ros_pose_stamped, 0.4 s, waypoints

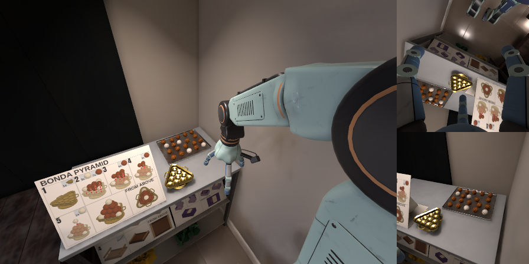R 334 -89 283, 0 0 -100, 0 100 0, 142, tips 0 -82 147, 71 41 147, -71 41 147. Base. Camera 49 169 739, 72 -37 -59, -46 -89 0
pose: {position: {x: 0.3339, y: -0.0891, z: 0.2835}, orientation: {x: 0.000, y: 1.000, z: 0.000, w: 0.000}}
gripper: {position: 0.1421}
thumb: {thumb_x: 0.0000, thumb_y: -0.0818, thumb_z: 0.1467}
index: {index_x: 0.0707, index_y: 0.0408, index_z: 0.1467}
middle: {middle_x: -0.0707, middle_y: 0.0407, middle_z: 0.1467}
base: {forward: 0.0000, left: 0.0000, turn_left: 0.000}

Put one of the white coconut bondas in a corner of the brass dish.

pose: {position: {x: 0.3340, y: -0.0886, z: 0.2835}, orientation: {x: 0.000, y: 1.000, z: 0.000, w: 0.000}}
base: {forward: 0.1048, left: -0.0519, turn_left: 0.118}
